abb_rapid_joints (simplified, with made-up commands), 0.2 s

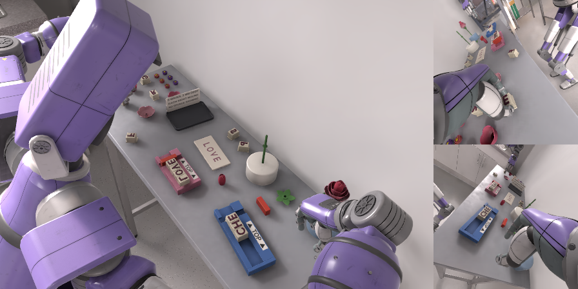R joints 116 74 -74 95 122 -83 -58, 459 -306 1012, -1 0 -100, 16 99 0, 24, tips 15 20 124, 15 75 125, 6 43 74, -10 40 66. L joints 108 88 -86 82 128 -85 -94, 390 457 911, -1 0 -100, -11 99 0, 12, tips 15 -29 124, 15 -68 125, 6 -44 72, -10 -40 64. Torso joints 384. Base. Camera 48 -531 1718, 42 56 -72, 81 -59 1
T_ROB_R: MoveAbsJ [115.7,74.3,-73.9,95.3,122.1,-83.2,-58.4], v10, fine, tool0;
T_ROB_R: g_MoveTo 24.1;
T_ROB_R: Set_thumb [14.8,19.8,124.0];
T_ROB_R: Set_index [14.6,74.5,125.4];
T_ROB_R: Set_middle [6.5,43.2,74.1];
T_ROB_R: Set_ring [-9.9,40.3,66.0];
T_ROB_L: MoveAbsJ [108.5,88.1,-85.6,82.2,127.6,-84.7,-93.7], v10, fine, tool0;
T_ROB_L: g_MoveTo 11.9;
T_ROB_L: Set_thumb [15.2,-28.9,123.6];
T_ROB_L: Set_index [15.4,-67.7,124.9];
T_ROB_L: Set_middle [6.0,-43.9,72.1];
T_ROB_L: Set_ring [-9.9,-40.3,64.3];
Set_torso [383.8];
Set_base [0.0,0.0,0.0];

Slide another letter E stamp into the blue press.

T_ROB_R: g_MoveTo 24.2;
T_ROB_R: Set_thumb [14.9,19.7,124.0];
T_ROB_R: Set_index [14.4,74.4,125.4];
T_ROB_R: Set_middle [6.5,43.3,74.4];
T_ROB_R: Set_ring [-9.9,40.3,65.9];
T_ROB_L: MoveAbsJ [110.4,87.3,-83.1,84.6,126.7,-88.9,-92.2], v150, fine, tool0;
T_ROB_L: g_MoveTo 0.0;
T_ROB_L: Set_thumb [15.9,-38.9,121.3];
T_ROB_L: Set_index [16.3,-57.9,122.5];
T_ROB_L: Set_middle [6.0,-43.9,69.3];
T_ROB_L: Set_ring [-9.9,-40.3,61.4];
